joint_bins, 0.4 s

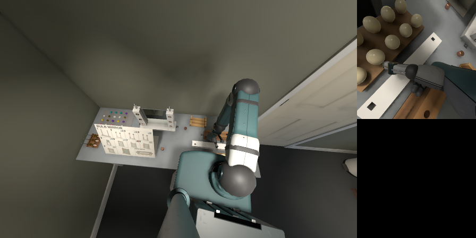R joints 2 73 114 -6 -98, 378 -49 52, 6 -60 -80, -8 79 -60, 0, tips 101 24 86, 20 38 112, 5 40 110. Torso joints 875. Base. Head 12 62. Camera 3 187 1028, 46 10 -88, 22 -98 0

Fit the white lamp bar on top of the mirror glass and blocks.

128 147 112 124 128 3 127 127 130 128 128 128 128 128 128 128 128 128 128 128 128
